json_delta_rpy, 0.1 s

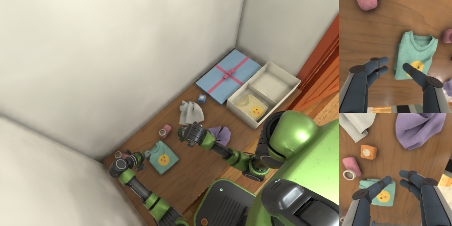R 436 -185 147, 0 0 -100, -100 8 0, 16, tips 0 -17 145, 12 16 146, -12 16 146. L 590 35 102, -3 -13 -99, -20 -97 13, 30, tips 0 24 146, 12 -23 147, -12 -23 147. Base. Camera 185 80 1257, 35 -29 -89, -83 -54 -15

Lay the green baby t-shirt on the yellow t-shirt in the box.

{"right": {"grip": 0.13}, "left": {"position": {"x": -0.3, "y": 0.2, "z": 0.4}, "rotation": {"roll": -0.3, "pitch": 0.1, "yaw": -0.2}}}
